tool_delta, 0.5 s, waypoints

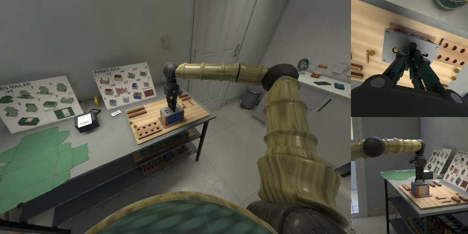R -24 472 635, 0 100 0, -88 0 -48, 12. Camera 618, 0 67 74, 100 0 0

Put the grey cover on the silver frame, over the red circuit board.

R500500508500500500488
